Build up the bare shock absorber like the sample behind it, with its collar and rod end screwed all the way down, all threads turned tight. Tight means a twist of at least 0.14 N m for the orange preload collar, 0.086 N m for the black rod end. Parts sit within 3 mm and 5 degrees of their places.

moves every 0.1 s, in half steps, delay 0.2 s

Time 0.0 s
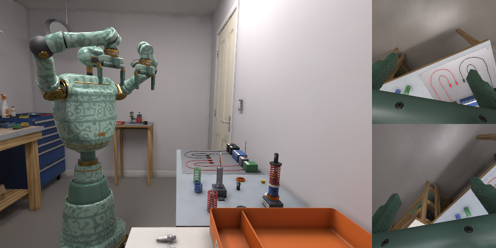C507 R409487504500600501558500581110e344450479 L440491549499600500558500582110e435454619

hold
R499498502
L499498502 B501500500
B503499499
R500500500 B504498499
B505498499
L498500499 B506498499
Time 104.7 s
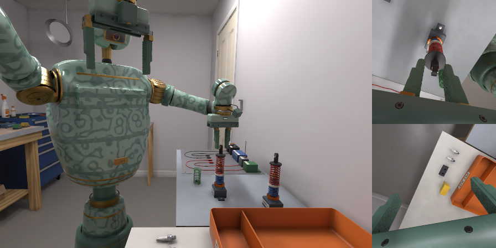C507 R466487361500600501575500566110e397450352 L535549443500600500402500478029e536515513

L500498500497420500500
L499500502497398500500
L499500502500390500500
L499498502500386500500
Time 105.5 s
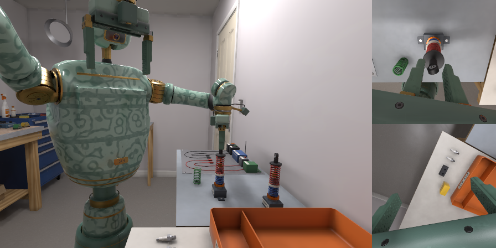C507 R466487361500600501575500566110e397450352 L536549443500600500504500400029e538505515

L500498500500384500500
L499498502500384500500
L499498502500386500500
L499498502500386500500
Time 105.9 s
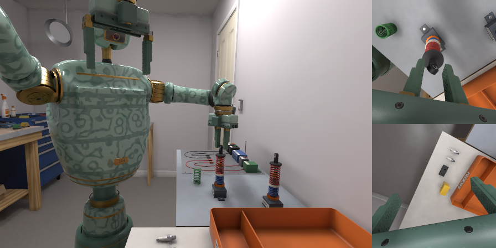C507 R466487361500600501575500566110e397450352 L535549443500600500580500440029e538499516

L498498499498392499500
L498500499498420499500
L499500502499452502471
L499500502499478502500
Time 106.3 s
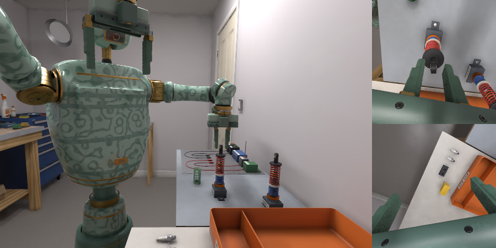C507 R466487361500600501575500566110e397450352 L535549443500600500599500516029e539495516

L500498500500494500500
hold
hold
hold
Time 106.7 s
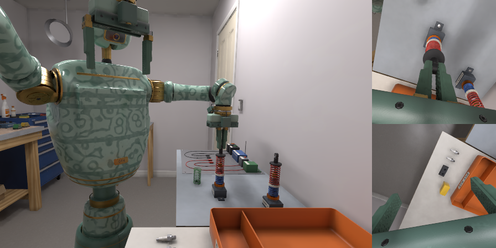C507 R466487361500600501575500566110e397450352 L535549443500600500598500522008e539495516

L502496501500542500500
L502496501500584500500
L502496501501606498500
L503496500501614498500
L503496500501616498500
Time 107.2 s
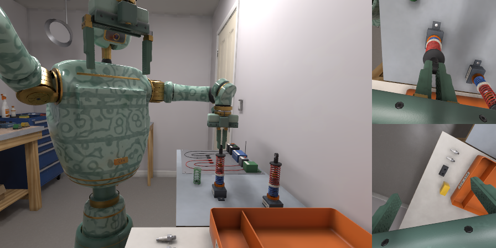C507 R466487361500600501575500566110e397450352 L535549443499600500598501481008e538497516

L503496500501616498500e498528496
L503496500500616500500
L503496500498616499500
L503496500498616499500
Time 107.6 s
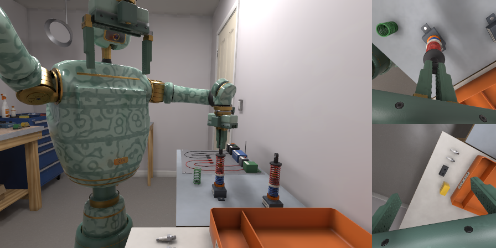C507 R466487361500600501575500566110e397450352 L535549443499600501549501413008e538503515

L504496498501618498500
L504496498501618498500
L504494498498616499500
L504494498498616499500e495532493
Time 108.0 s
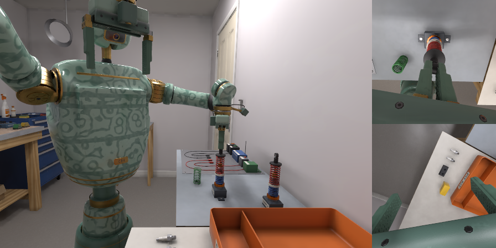C507 R466487361500600500575500566110e397450352 L535549444499600501463500407008e537508515

L504494498500612497500
L504494498498582499500
L504494498498550499521
L504494498500524497500
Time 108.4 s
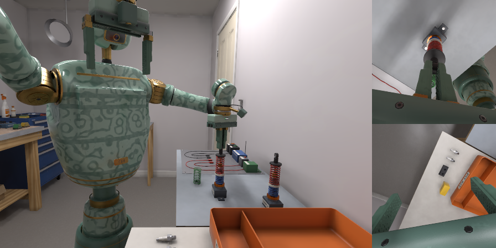C507 R466487361500600501575500566110e397451352 L535549444499600501407499464008e536514513

hold
hold
L499500502500494500500
L499500502499460502500
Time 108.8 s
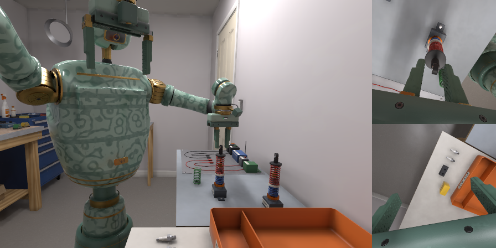C507 R466487361500600501575500566110e397451352 L536548443500600501402500478029e536514513

L498500499497420500500
L500498500498398499500
L499498502500390500500
L499500502499386502500e503478505
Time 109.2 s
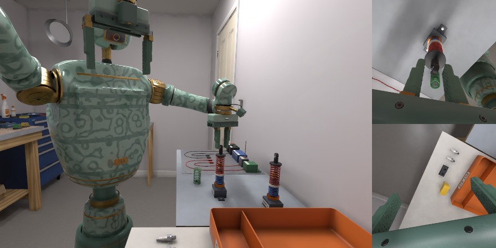C507 R466487361500600501575500566110e397451352 L536549443500600500419500441029e537510514

L500500500498384499500
L500498500500386500500
L497498500499386502500
L497500500499386502500
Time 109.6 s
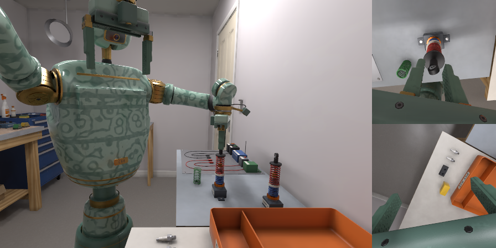C507 R466487361500600501575500566110e397451352 L536549443500600500493500400029e538504515

L499500502500386500500
L499498502500384500500
L499498502498384499500
L499498502498386499500
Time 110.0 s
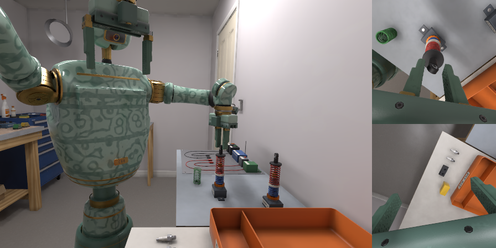C507 R466487361500600501575500566110e397451352 L536549443499600500572501431029e538499516

L498500499499392502500
L500500500499420502500
L500498500500452500471
L499498502500478500500
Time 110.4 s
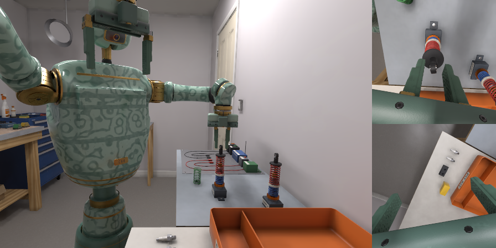C507 R466487361500600501575500566110e397451352 L536549443500600500600500507029e539495516

hold
hold
L502500501500508500500
L502500501501542498500
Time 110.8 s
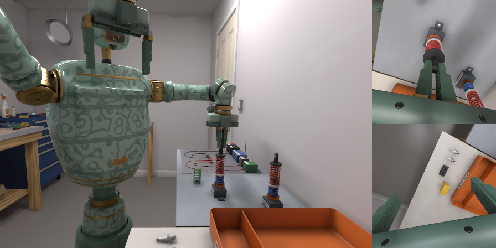C507 R466487361500600501575500566110e397451352 L535548443500600500598500522008e539494516

L502500501501580498500
L502500501500604500500e498526499
L502500501501614498500
L503500503501616498500
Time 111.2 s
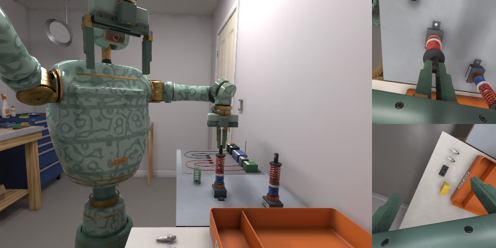C507 R466487361500600501575500566110e397450352 L535548443499600500598501481008e538498516

L504500501501616498500
L504500501501616498500
L504500501501616498500
L506500499500618497500
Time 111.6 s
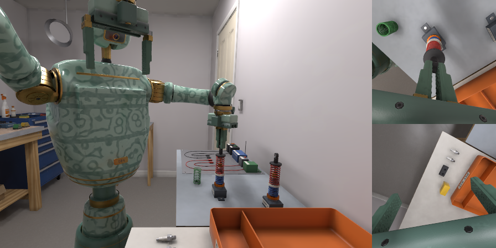C507 R466487361500600501575500566110e397450352 L535549443499600500539501408008e538502516

L506500499500618497500
L506500499501616498500e497532495
L506500499501616498500
L505500497498618499500
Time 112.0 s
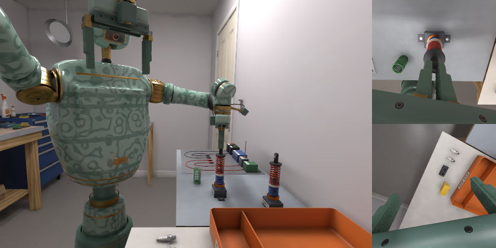C507 R466487361500600501575500566110e397450352 L535549444499600501464500407008e537508515

L505498497498612499500
L505498497498582499500
L505498497498550499521
L505498497498524499500
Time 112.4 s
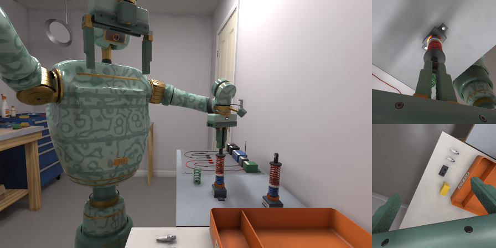C507 R466487362500600500575500566110e397451352 L535549444499600501407499463008e537513514

L503500497
hold
hold
hold
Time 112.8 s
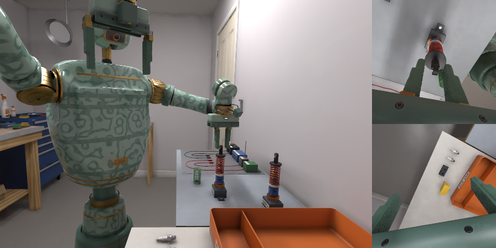C507 R466487361500600501575500566110e397451352 L536549443499600500402499478029e536514513

hold
L499500502500460500500
L497500503500416500500e503484505
L499498502498396499500
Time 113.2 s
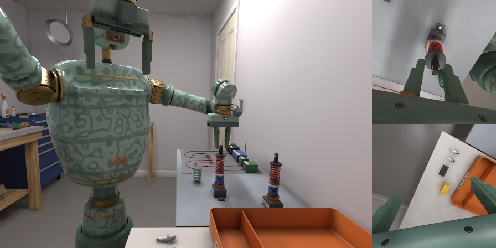C507 R466487361500600501575500566110e397451352 L536549443499600500406499467029e537513514

L497500500498390499500
L497498500500386500500
L500498500499386502500
L500498500497386500500
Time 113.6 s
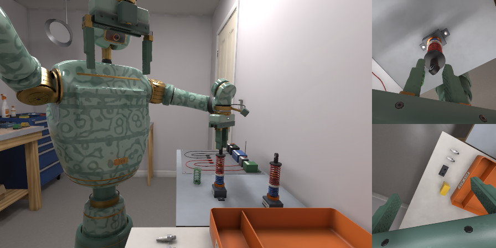C507 R466487361500600501575500566110e397451352 L535549443500600500451500413029e538507515

L499500502500384500500
L499500502500384500500
L500498500499386502500
L499498502499386502500
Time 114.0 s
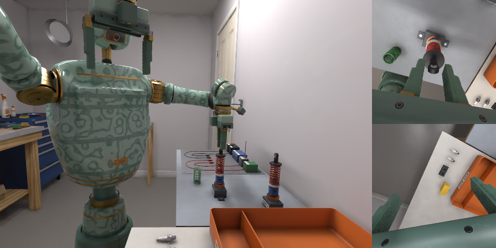C507 R466487361500600501575500566110e397451352 L535549443500600501537501407029e538501516

L499500502500386500500
L497500500500386500500
L498498499500392500500
L500498500500420500500e500494500
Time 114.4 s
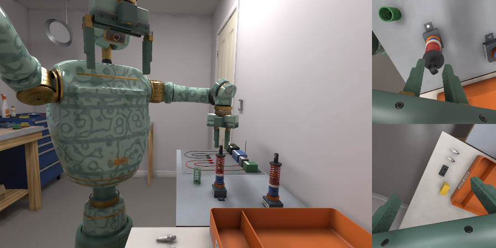C507 R466487361500600501575500566110e397451352 L536549444500600500595500468029e539496516

L499500502500452500471
L499500502500478500500
hold
hold
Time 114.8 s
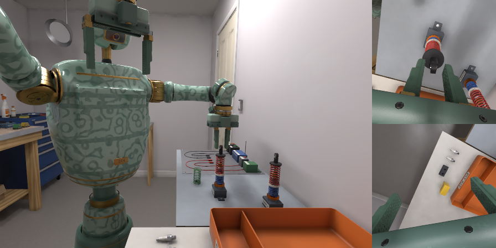C507 R466487361500600501575500566110e397450352 L535549443499600501598501520008e539495516

L500498500498506499500
L500498500498542499500
L500498500500580500500
L500498500500602500500
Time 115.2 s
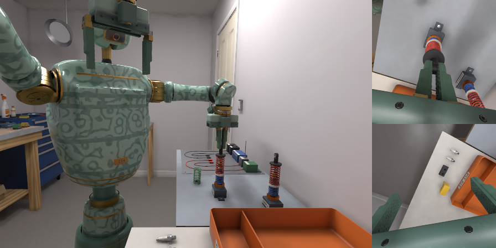C507 R466487361500600501575500566110e397450352 L535549443500600500600500508008e538496516

L500498500500612500500
L500498500501614498500
L502498501501614498500
L503498500501614498500
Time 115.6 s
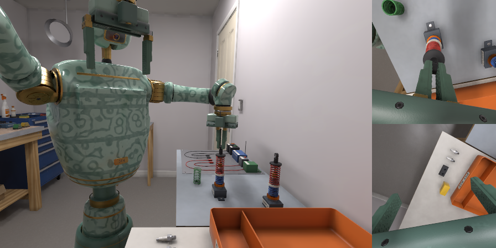C507 R466487361500600501575500566110e397450352 L535549443499600500581501441008e538500516

L503498500501614498500
L503498500501616498500
L503498500501616498500
L503498500500614500500e495532496
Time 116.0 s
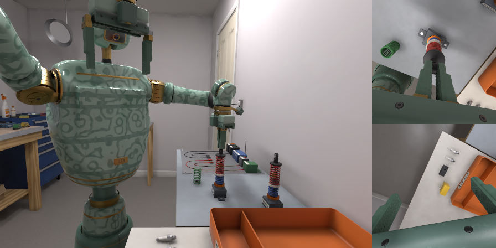C507 R466487361500600501575500566110e397450352 L535549444499600501495500400008e538505515

L503498500500614500500
L503498500498614499500
L503498500500608497500
L503498500500582497500
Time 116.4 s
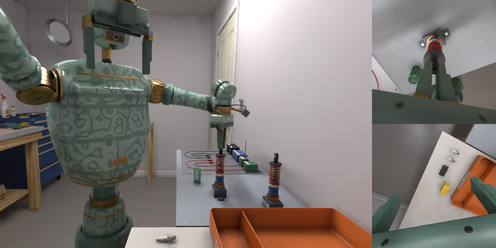C507 R466487361500600501575500566110e397450352 L535549444499600501427500432008e537511514

L503498500498548499521
L503498500500522500500
hold
hold
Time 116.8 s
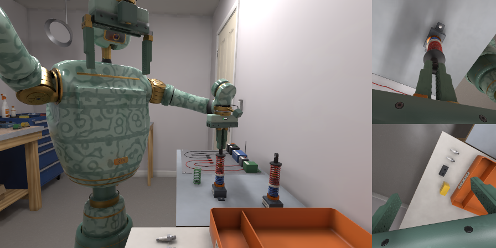C507 R466487361500600501575500566110e397450352 L535549444499600500403499478022e536514513

L497500500498492499500
L497498500498458499500
L499498502500420500500
L500500500500398500500e505478504
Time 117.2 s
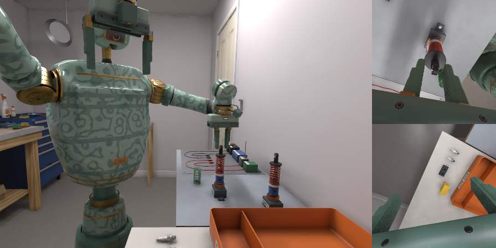C507 R466487361500600501575500566110e397450352 L535549443499600500404499472029e537513514

L500500500500390500500
L499498502498386499500
L499498502498384499500
L499500502499386502500
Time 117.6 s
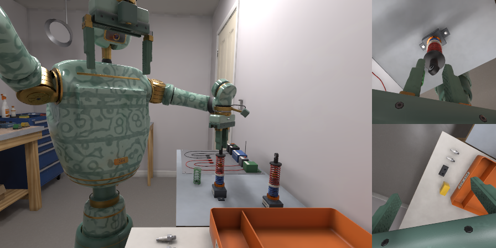C507 R466487361500600501575500566110e397450352 L536549443500600500451500413029e538507515

L499500502499386502500
L500498500500386500500
L500498500500386500500
L497500500500386500500
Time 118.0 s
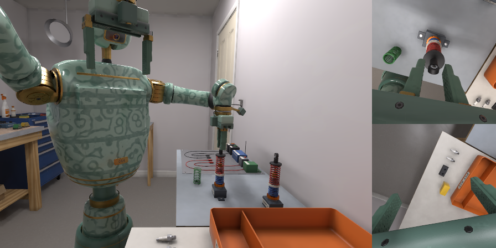C507 R466487361500600501575500566110e397450352 L535549444500600500536500407029e538501516

L497500500498386499500
L499498502498384499500
L499498502499390502500e500488503
L500498500499420502500
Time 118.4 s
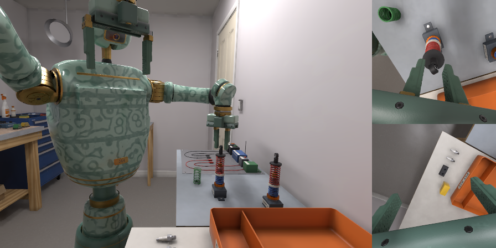C507 R466487361500600501575500566110e397450352 L535549443500600500595500468029e538496516

L500498500500452500471
L499500502500478500500
L497500500
hold
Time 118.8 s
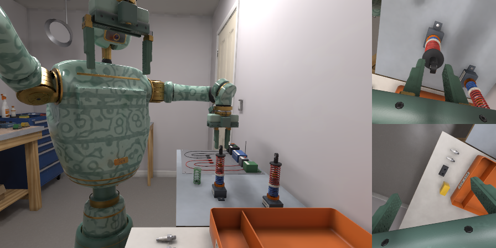C507 R466487361500600501575500566110e397450352 L535549443500600500598500521008e539495516

hold
hold
L502500501500542500500
L502498501500584500500
L502498501501604498500
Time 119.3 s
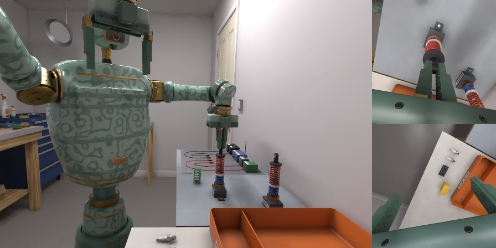C507 R466487361500600501575500566110e397450352 L535549443499600500599501517008e538496516

L502498501501612498500
L502498501501616498500
L503498500501616498500
L503498500501616498500
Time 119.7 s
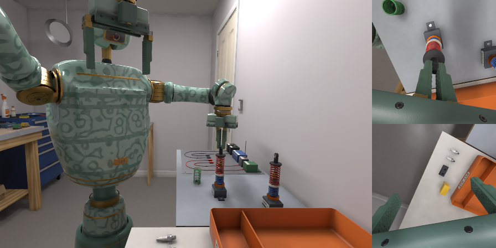C507 R466487361500600501575500566110e397450352 L535549443499600500581501441008e538500516

L503498500501616498500
L503498500501616498500
L503498500500614500500
L503498500500614500500e495532496
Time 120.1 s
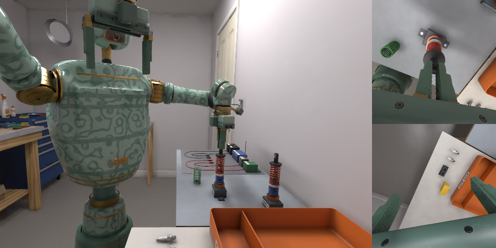C507 R466487361500600501575500566110e397450352 L535549444499600501506501400008e538504515

L503498500500616497500
L503498500498616499500
L503498500500610500500
L503498500501582498500
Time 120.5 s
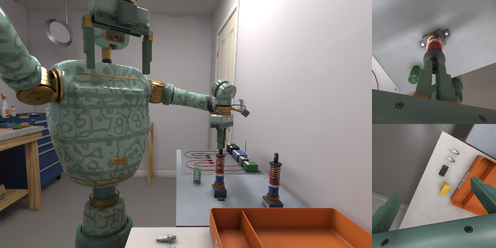C507 R466487361500600501575500566110e397450352 L535549444499600501427500432008e537511514

L503498500500548497521
L503498500498522499500
L501500498500508500500
L500500500
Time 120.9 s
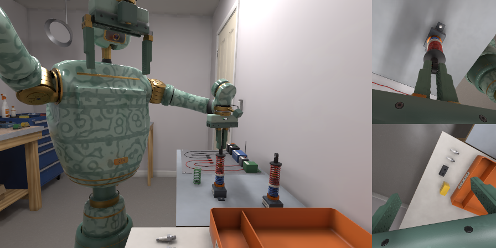C507 R466487361500600501575500566110e397450352 L535549444500600500403500477029e536513514

L499498502500492500500
L499498502500458500500
L499500502498420499500
L500500500498398499500e503480505
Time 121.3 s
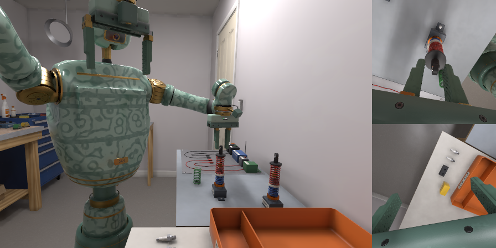C507 R466487361500600501575500566110e397450352 L536549443499600500404499472029e537512514

L497498500499390502500
L499498502499386502500
L499498502500384500500
L498500499500386500500
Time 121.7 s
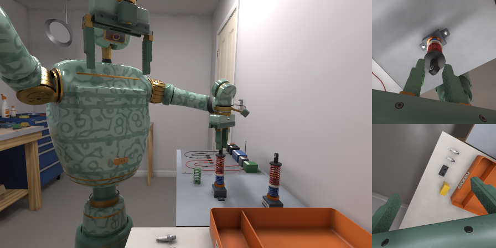C507 R466487361500600501575500566110e397450352 L536549444499600500461500408029e537507515

L500500500498386499500
L499498502498386499500
L499498502499386502500
L499500502499386502500
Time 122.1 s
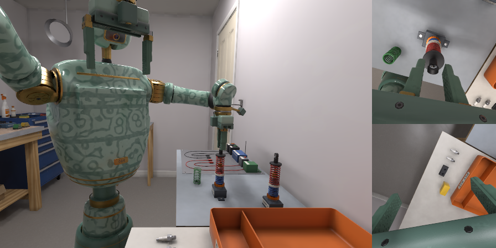C507 R466487361500600501575500566110e397450352 L536549443500600500536500407029e538501516

L499500502500386500500
L498498499500384500500
L498498499500390500500
L499500502500420500500
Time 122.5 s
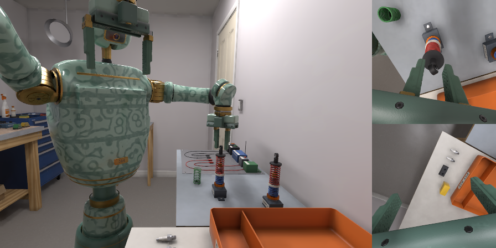C507 R466487361500600501575500566110e397450352 L536549444500600500595500468029e538496516

L499500502500454500471
L500498500499478502500
hold
hold
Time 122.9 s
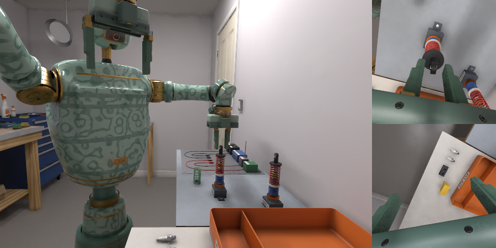C507 R466487361500600501575500566110e397450352 L535549443499600500598501521008e538494516

L502498501500508497500
L502498501500542497500e500514500
L502498501500580500500
L502498501500602500500
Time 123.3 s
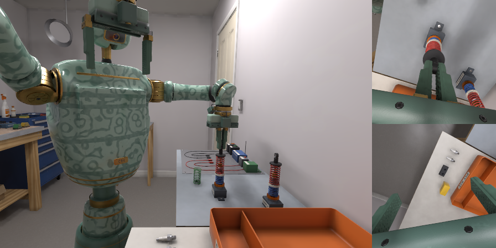C507 R466487361500600501575500566110e397451352 L535549443500600500599500515008e538496516

L502498501500612500500
L502498501501616498500
L503498500501616498500
L503498500501616498500
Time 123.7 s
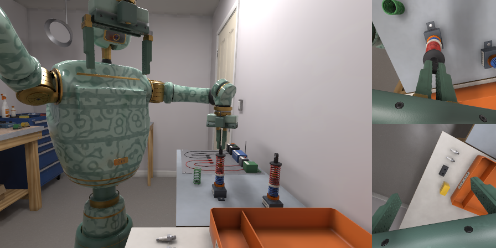C507 R466487361500600501575500566110e397451352 L535549443499600500581501442008e538500516

L503498500501618498500
L503498500501618498500
L503498500500616500500
L503498500500616500500e495530496
